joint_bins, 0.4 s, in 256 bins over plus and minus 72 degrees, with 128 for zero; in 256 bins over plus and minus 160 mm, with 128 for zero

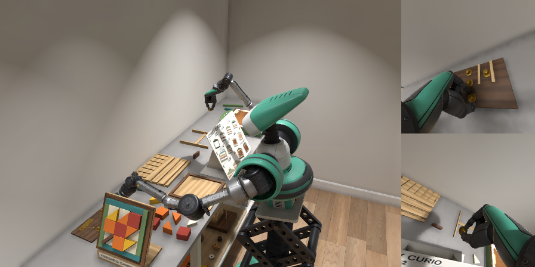R joints 75 58 -19 94 57 -106 21, 531 -417 347, 0 0 -100, 98 -19 0, 2, tips 16 34 125, 16 58 126, 6 44 67, -10 42 60, -22 41 54. L joints 66 28 -44 55 27 -65 40, 718 315 22, 0 0 -100, -92 -39 0, 13, tips 15 -27 125, 15 -67 126, 6 -43 74, -10 -40 66, -21 -39 59. Torso joints 221. Base. Camera -211 1343 1089, 38 -82 -43, -91 -42 0

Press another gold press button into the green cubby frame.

128 128 128 128 128 128 128 0 128 128 128 128 128 128 128 128 128 128 128 128 128 128 128 128 128 128 128 128 128 128 12 128 123 128 128 133 128 128 128 128 128 128 128 128 128 128 128 128 128 128
